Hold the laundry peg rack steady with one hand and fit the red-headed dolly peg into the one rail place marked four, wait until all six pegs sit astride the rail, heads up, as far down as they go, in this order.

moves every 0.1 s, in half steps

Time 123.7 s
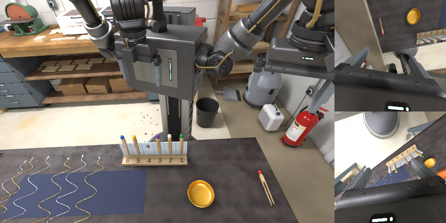C543 R472576363500600500592500460110e418496404 L555565318500600500408500540110e588499374

hold
B496500499
B484500496
B469500492
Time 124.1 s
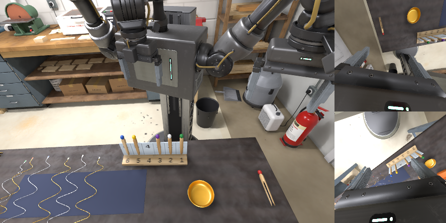C543 R473576366501600501591500459110e419496407 L555566319500600501409500541110e588499376

B456500489
B447501487
B442501485
B443501486
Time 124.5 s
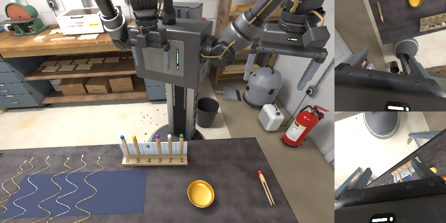C543 R480576389500600500590500455110e427496429 L560565340500600500410500544110e595499391

B450500489
B459500491
B473500493
B488500496
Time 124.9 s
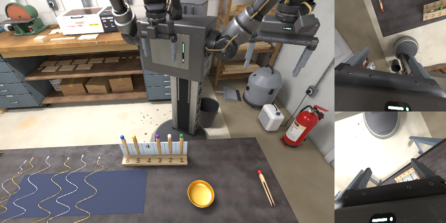C543 R486575404500600499588500453110e434496447 L565565352500600500411500546110e601499404

hold
hold
hold
hold
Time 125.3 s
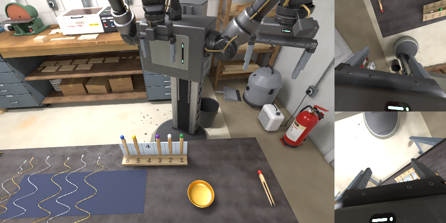C543 R485576402500600500588500453110e434496448 L564566351500600500411500547110e601499405

hold
hold
hold
hold
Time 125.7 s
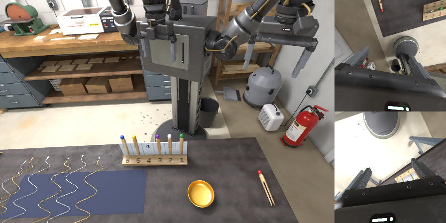C543 R485576403500600500588500453110e435496448 L564565351500600500411500546110e601499405

hold
hold
R491504489500506497500 L501508496496514499460
R481512471500512492500 L500522486492528500460
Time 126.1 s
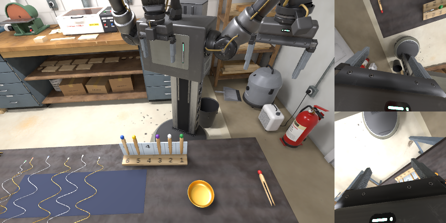C543 R484576402502600500587499451110e434497447 L564566351501600498415501552105e601499405

R468520450500520486500 L502536475486546497460
R461524434501524482500 L504546467482558496460
R458524431502526480500 L504548467479564493460
R458524431502528480500 L502548469479566493466e541536478
